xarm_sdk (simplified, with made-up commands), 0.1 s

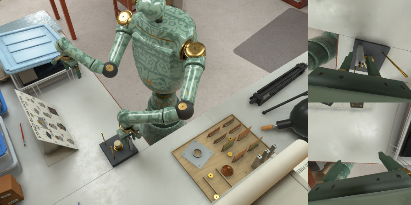R 408 -398 1041, 0 0 -100, 0 -100 0, 110. L 494 152 917, 0 1 -100, 96 -27 -1, 40. Base. Camera 958 755 2142, -48 -42 -77, -64 77 -2
right.set_servo_cartesian([408.0, -397.8, 1041.0, 180.0, 0.0, 0.0])
right.set_gripper_position(850)
left.set_servo_cartesian([494.4, 151.8, 916.8, -179.7, -0.3, 74.2])
left.set_gripper_position(307)
base.move(0.0, 0.0, 0.0)

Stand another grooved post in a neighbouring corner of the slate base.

right.set_servo_cartesian([407.9, -397.7, 1041.2, 180.0, 0.0, 0.0])
left.set_servo_cartesian([495.1, 152.2, 939.2, -179.7, -0.3, 74.2])
base.move(0.0, -0.1, 0.0)
